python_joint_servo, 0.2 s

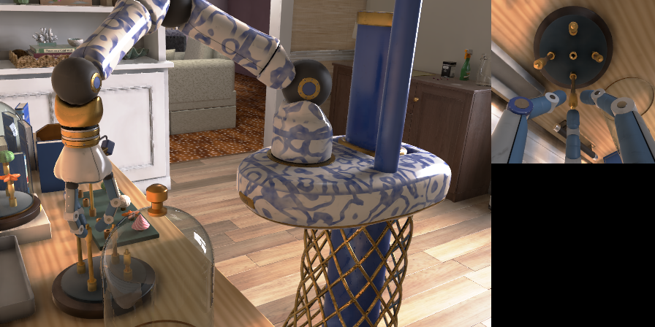R joints -149 -58 -118 91 -56 65 -64, 568 66 160, 0 0 -100, -32 95 0, 22, tips 0 -19 147, 16 10 147, -16 9 146. Torso joints 586. Base. Camera 731 856 547, -49 -81 -33, -86 51 4
arm.servo_j([-2.602, -1.019, -2.065, 1.595, -0.971, 1.140, -1.115])
arm.gripper.move(0.022)
arm.move_thumb(0.000, -0.019, 0.147)
arm.move_index(0.016, 0.010, 0.147)
arm.move_middle(-0.016, 0.009, 0.146)
torso.move(0.586)
base.move(0.000, 0.000, 0.000)

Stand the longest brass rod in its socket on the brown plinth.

arm.servo_j([-2.563, -0.975, -2.047, 1.597, -0.929, 1.164, -1.159])
arm.gripper.move(0.023)
arm.move_thumb(0.000, -0.021, 0.147)
arm.move_index(0.018, 0.010, 0.147)
arm.move_middle(-0.018, 0.010, 0.146)
